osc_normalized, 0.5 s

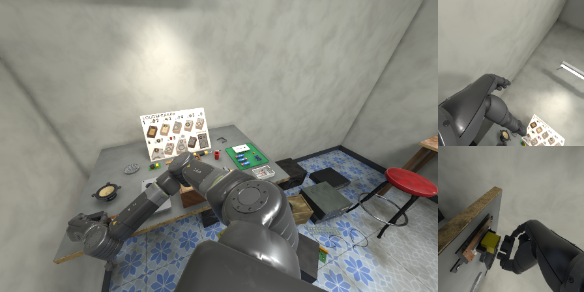R 588 -185 87, 64 -67 -38, 73 69 0, 33, tips 16 14 125, 16 78 125, 7 45 63, -10 43 56, -22 42 51. L 452 151 477, 18 -98 -7, -93 -15 -34, 96, tips 15 12 123, 21 -106 124, 4 -106 125, -13 -107 122, -28 -104 102. Base. Head -68 35. Camera 25 -81 638, 31 -76 -57, -93 -37 0

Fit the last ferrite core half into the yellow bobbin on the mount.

[-0.008, -0.011, 0.000, 0.000, 0.000, 0.000, 0.64, 0.000, 0.000, 0.000, 0.000, 0.000, 0.000, 0.000, 0.000, 0.000, 0.000, 0.000, 0.000, 0.000, 0.000, 0.000, 0.000, 0.000, 0.000, 0.000, 0.000, 0.000, -1.00, 0.000, 0.000, 0.000, 0.000, 0.000, 0.000, 0.000, 0.000, 0.000, 0.000, 0.000, 0.000, 0.000, 0.000, 0.000, 0.000, 0.000, 0.000, 0.000, 0.000]
